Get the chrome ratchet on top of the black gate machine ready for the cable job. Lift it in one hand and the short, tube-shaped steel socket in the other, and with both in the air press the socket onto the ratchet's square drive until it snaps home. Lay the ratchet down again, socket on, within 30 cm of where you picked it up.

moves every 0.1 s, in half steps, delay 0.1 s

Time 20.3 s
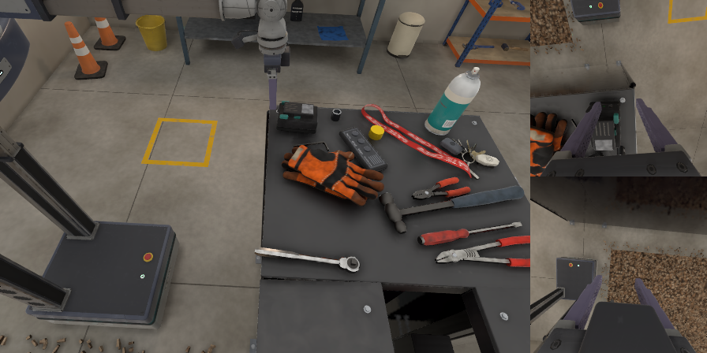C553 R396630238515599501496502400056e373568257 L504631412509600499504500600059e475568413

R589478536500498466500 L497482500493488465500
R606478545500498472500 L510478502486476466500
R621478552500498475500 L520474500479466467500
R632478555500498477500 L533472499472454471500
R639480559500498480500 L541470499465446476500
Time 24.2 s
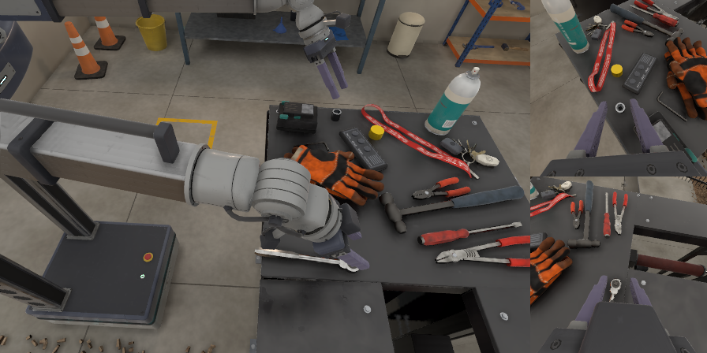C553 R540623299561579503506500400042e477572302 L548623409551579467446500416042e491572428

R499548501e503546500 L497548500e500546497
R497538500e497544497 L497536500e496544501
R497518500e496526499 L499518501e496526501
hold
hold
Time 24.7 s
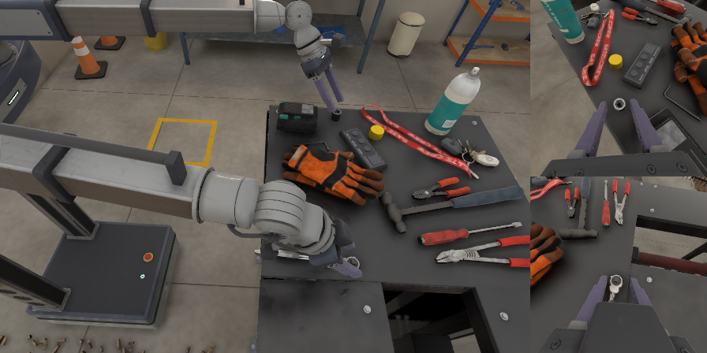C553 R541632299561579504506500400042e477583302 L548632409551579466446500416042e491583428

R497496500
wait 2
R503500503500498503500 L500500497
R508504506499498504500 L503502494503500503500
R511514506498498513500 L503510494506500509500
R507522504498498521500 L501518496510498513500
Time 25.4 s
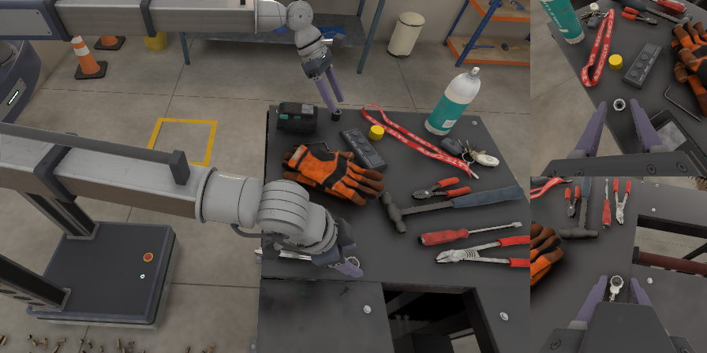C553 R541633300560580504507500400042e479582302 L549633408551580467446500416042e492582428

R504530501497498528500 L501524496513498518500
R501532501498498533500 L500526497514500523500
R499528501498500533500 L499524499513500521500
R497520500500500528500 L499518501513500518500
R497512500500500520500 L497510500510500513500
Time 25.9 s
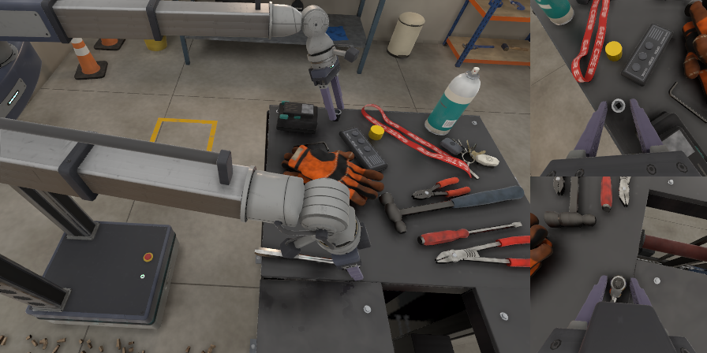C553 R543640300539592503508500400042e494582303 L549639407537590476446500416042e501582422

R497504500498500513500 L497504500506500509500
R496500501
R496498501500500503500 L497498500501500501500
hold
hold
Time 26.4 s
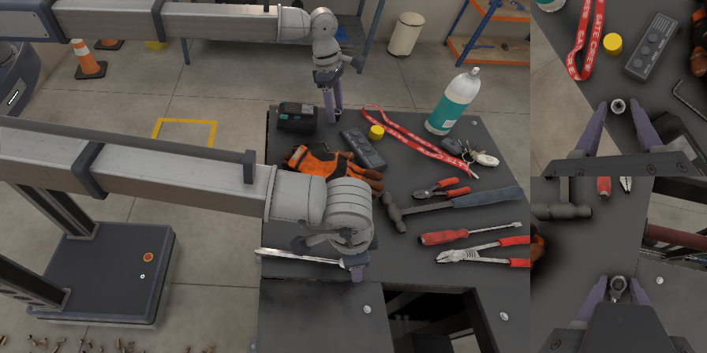C553 R543642300530595502508500400042e500582303 L549641407531593480446500416042e505582420

hold
R497498500500500500497 L499498501500500500497
R497498500500500500497 L499498501500500500497
R497498500500500500497
R497498500500500500497
R497498500500500500497 L499496499500500500497
R497498500500500500497 L499496499500500500497
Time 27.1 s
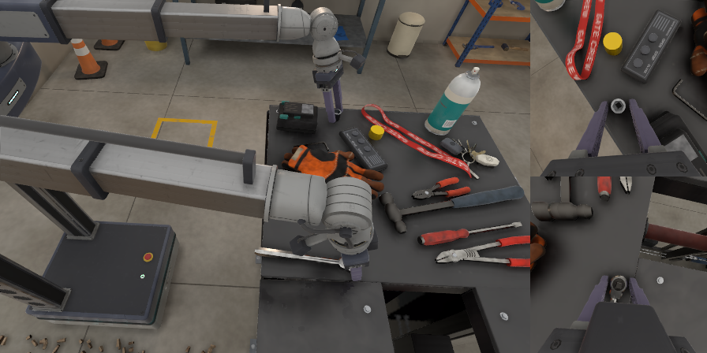C553 R543642300530595502508500400038e500582303 L549641408531593480446500416039e505582420

R497498500500500500497
R497498500500500500497 L500498500500500500497
R497498500500500500497
R497498500500500500497 L497498500500500500497
R499498501500500500497
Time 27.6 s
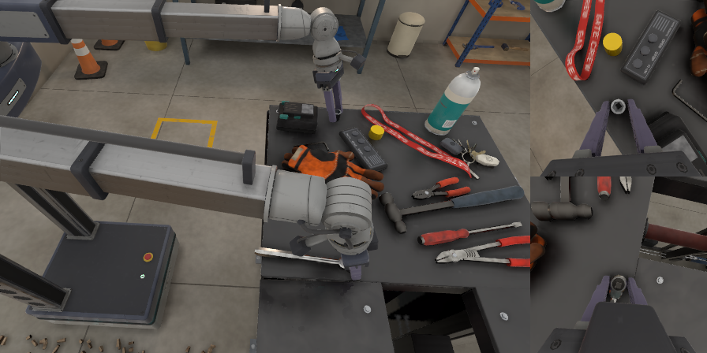C553 R543642300530595502508500400033e499582303 L549641407531593480446500416033e505582420

R499498501500500500497 L497498500500500500497
R499498501500500500497
L500498500500500500497
R499498501500500500497
R499498501500500500497 L500496500500500500497
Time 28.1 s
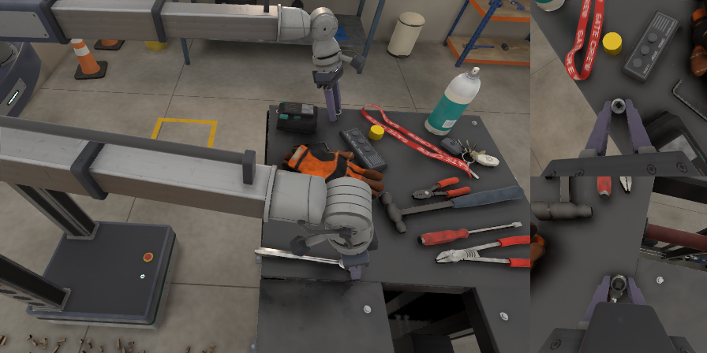C553 R543642300530595502508500400030e499582303 L549641407531593480446500416024e505582420

R499498501500500500497
R499498501500500500497 L499496501500500500497
R499498501500500500497 L499496501500500500497
R499498501500500500497 L499498501500500500497
R499498501500500500497 L499498499500500500497
R499498501500500500497 L499498499500500500497
R499498501500500500497 L499496499500500500497
R499498501500500500497 L499496501500500500497
R499488501500500500497e501490499 L499486501500500500497e499490501
R499472501500500500497e501474499 L499470501500500500497e500474500
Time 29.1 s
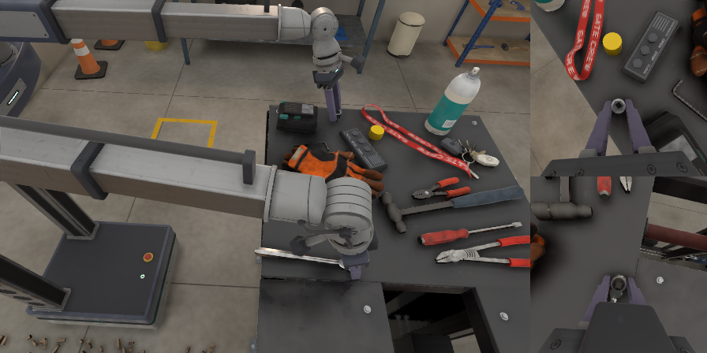C553 R543642300530595502508500400030e500582303 L549641407531593480446500416024e505582420

R497452500e499460499 L497452500500500500497e497460500
R494442500e497454500 L496442499500500500497e496454501
R496440501500500500497e499452499 L497440500500500500497e496452501
R499448501e504452499 L497448500500500500497e501452499
R500466500e507468499 L499466501500500500497e501468499
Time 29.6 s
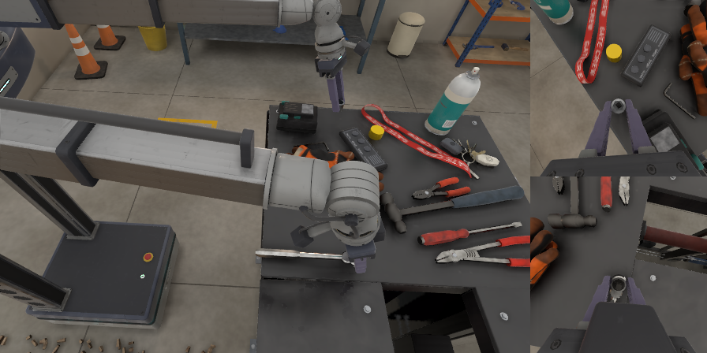C553 R543633300530595502508500400030e499573303 L549631407531593480446500416024e504573420

L497484500500500500497
R497496500 L497496500500500500497
L497498500500500500497
L497496500500500500497
L497496500501500499497
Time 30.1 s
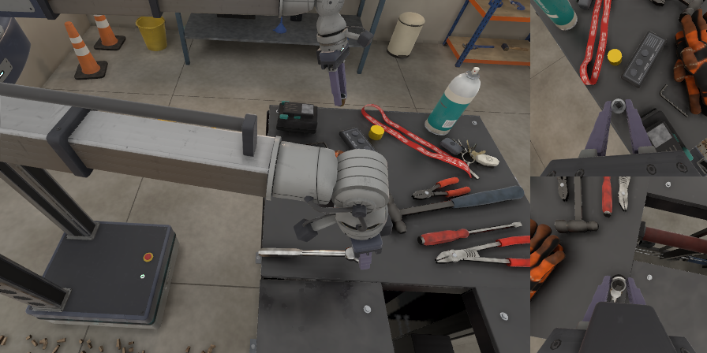C553 R543629300530595502508500400030e500569303 L549627407531593480446500416024e505569420

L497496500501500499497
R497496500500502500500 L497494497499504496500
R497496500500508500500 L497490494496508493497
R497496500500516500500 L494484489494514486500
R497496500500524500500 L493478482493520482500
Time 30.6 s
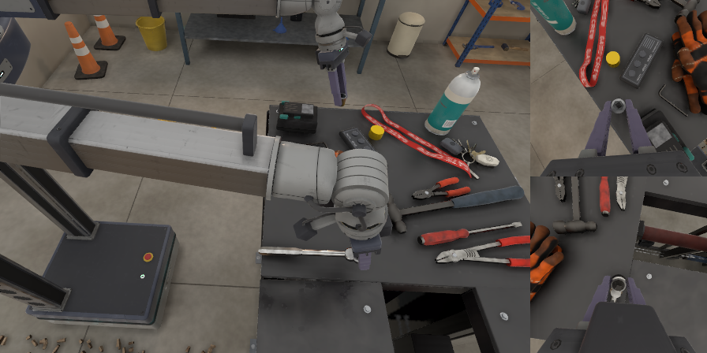C553 R543629300529596501504500400030e499569303 L549626406533592478443501418024e503569420

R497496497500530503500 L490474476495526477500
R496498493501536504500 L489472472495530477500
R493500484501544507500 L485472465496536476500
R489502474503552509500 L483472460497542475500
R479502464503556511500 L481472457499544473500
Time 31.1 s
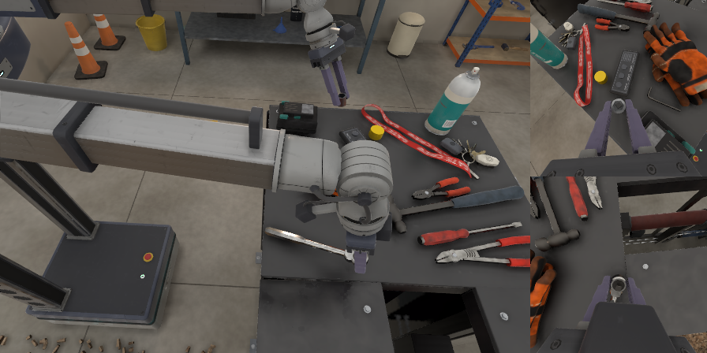C553 R542629298525597493472500404030e501569306 L547621399543583464424511436024e495569421

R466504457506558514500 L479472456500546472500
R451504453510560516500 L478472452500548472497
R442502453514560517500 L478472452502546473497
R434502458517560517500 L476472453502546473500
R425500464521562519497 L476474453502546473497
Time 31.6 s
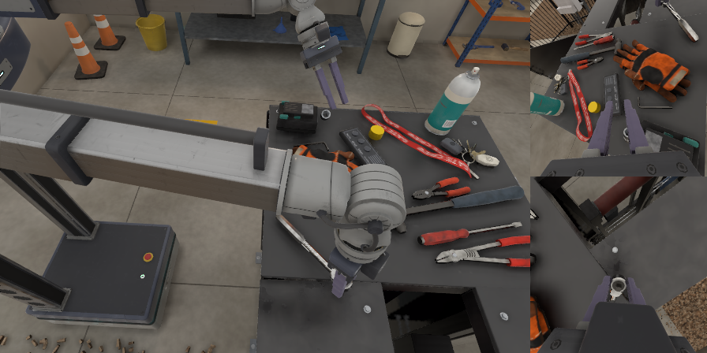C553 R532631287508599492428500431030e503569298 L542615387543573447410532471018e490569420

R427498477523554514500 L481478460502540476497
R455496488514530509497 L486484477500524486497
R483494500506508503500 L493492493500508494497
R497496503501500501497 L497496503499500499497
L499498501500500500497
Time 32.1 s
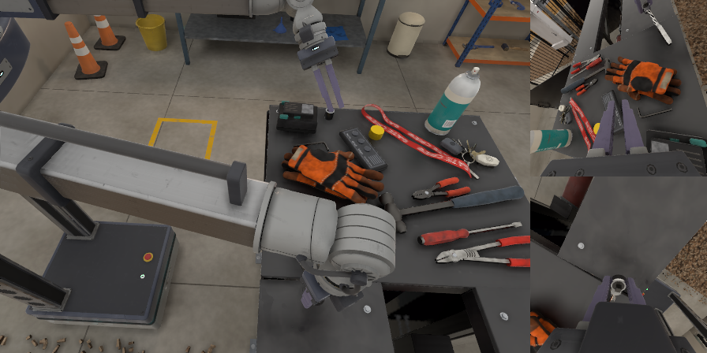C553 R521631282499600503410500456030e497569287 L539611380540568438411545492011e489569419

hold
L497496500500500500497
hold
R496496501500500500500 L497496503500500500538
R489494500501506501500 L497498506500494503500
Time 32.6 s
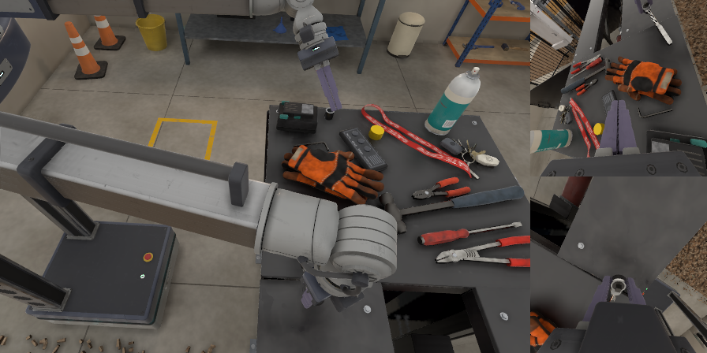C553 R521632282498600504410500456030e498569286 L539611380540568438411544492001e489569419

R480494497506512503500 L498500513500488506500
R466494497513520504500 L500502523496476510500
R452494497517528506500 L501504530494466514500
R438490499523538506497 L502506540494458517500
R428484504528544506500 L504508547491450520500
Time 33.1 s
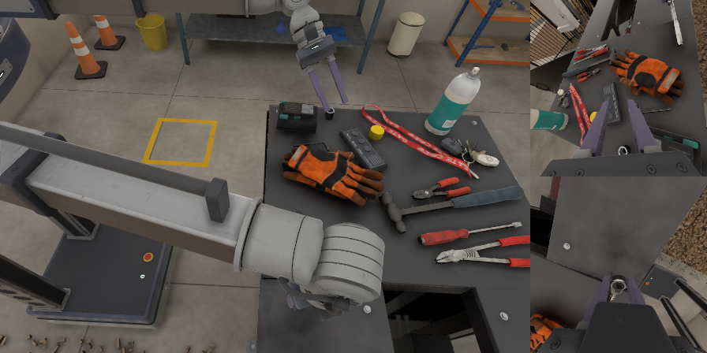C553 R514631282496599513404500471030e493569282 L540613385545570444411536473037e487569420

R422478512532548505500 L502508551490446521500
R425474521534546503500 L504508550489446520500
R429468530537546500500 L502508551489446520500
R435462536538544496500 L502510551489444520500
R452456539538536493500 L502508551489446517500
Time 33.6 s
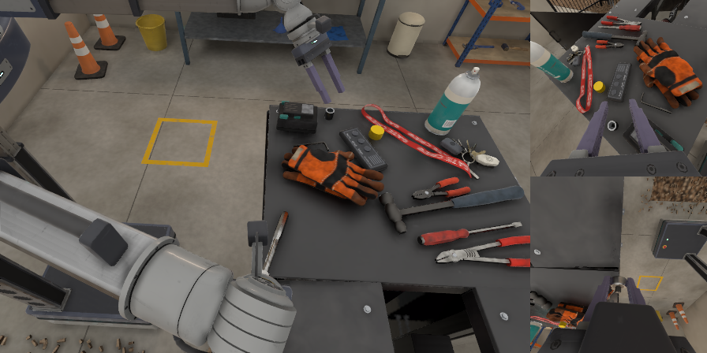C553 R495626286506591542401500513030e471569271 L541616398554575461429516432038e482569421

R470450538538524490500 L501506547489448514500
R490452532535512490500 L501506541490454513500
R500456525528504492500 L501506533490462510500
R505466520521500493500 L501502524493474507500
R504474516514500494500 L500500517496484504500
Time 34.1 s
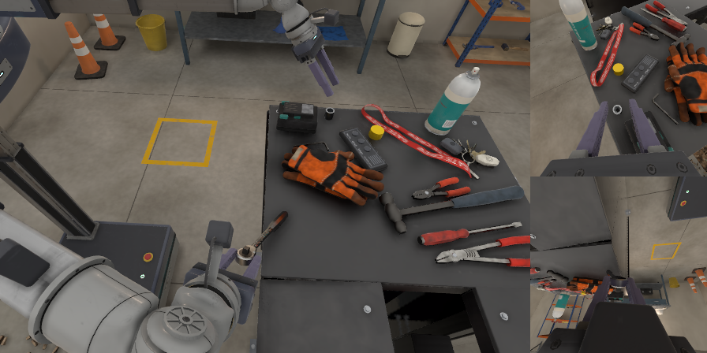C553 R491616294519574564404500528030e456569266 L542618408558578477460502408038e481569422

R500484508 L497500508497492503500
R497492503503500500500 L496498504499496501500
R496494501500500500497
hold
hold
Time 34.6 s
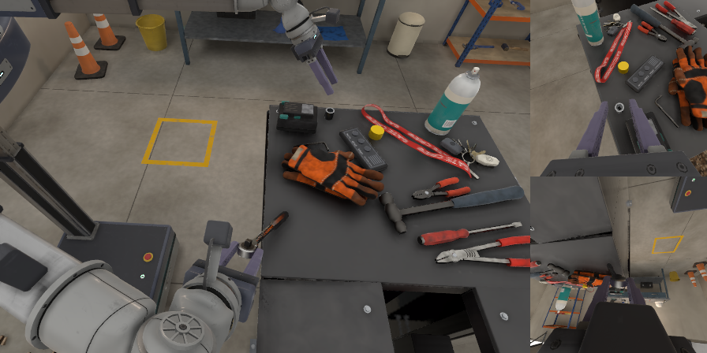C553 R491613296520571568404500529030e456569265 L542618409558579479466500406038e481569422

R499496501500500500500
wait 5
R496496501
hold
hold
hold
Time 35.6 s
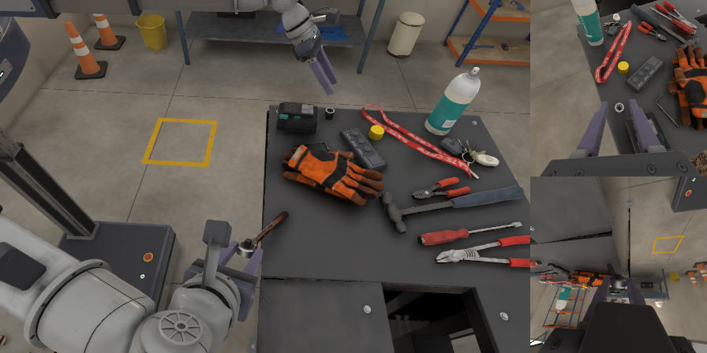C553 R491613296520571568404500529030e455569265 L542618409558579479465500406038e481569422

R496496501497492491490
R496498499492484480500
R496502499483472463500
R496504496476462450500
R497502497472454440500
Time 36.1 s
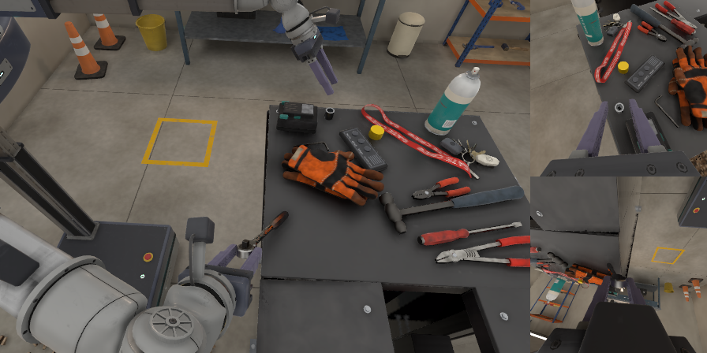C553 R491614295524572565403520514030e454569266 L542618409558579479465500406038e481569422

R503496500471454436500
R517480511475456429500
R534460523479462425500
R555444539487474426500
R569434553494486433500
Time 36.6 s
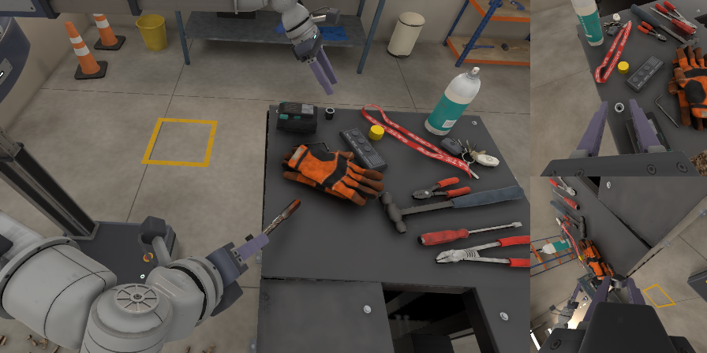C553 R496610298544566561434570472030e446569270 L542618409558579479465500406038e481569422

R580430564502496445500
R583430570507504456500
R588440576512510469500
R586454576513512482500
R577470570510512490500
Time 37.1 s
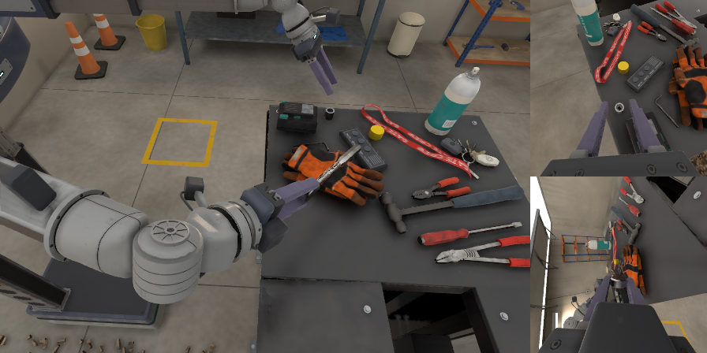C553 R517595315567542561466591474030e450569284 L542618409558579479465500406038e481569422

R563482559507510496500
R545490543504508499500
R528492529 L497496500
R511492514501502499500
hold
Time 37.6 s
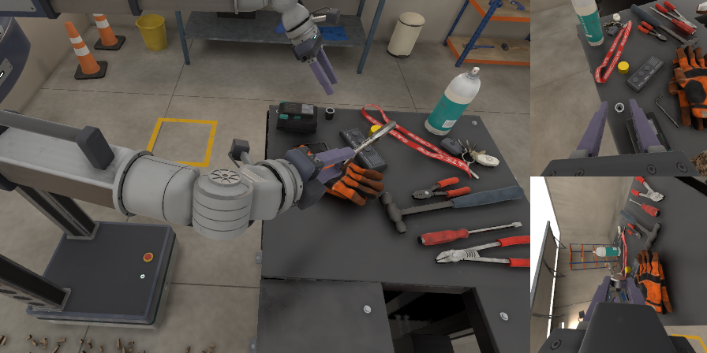C553 R531593327572538558467592480030e461569297 L542618409558579479465500406038e481569422

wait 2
R497494500
hold
R497498500 L497502500
R497510500e499518499 L497514500e500518500
R497528500e500534500 L497532500e501534499
R497542500e500544500 L499546501e503544500
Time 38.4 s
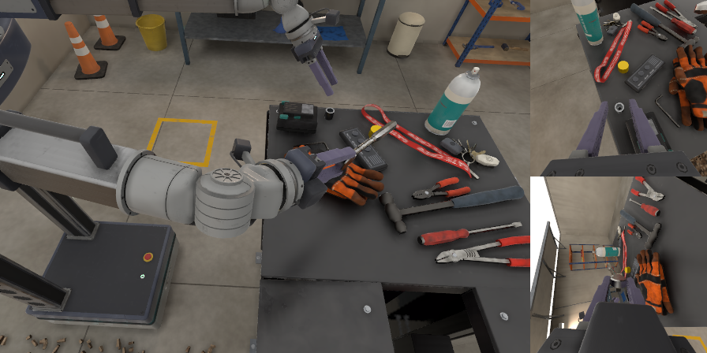C553 R531594327572538558467592480030e461570297 L542620409558579479465500406038e481570422

R497548500e500548500 L499550501e504548499
R497542500e500548500 L497546500e500548500
R497528500e499538499 L497532500e497538500
R497510500 L497514500
hold
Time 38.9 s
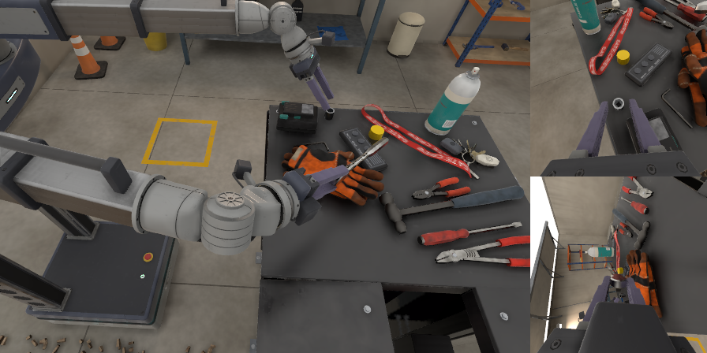C553 R531606327572538558467592480030e461582297 L542631409558579479465500406038e481582422

R496492501
hold
hold
hold
L499500501501500501500
L501504501501500504500
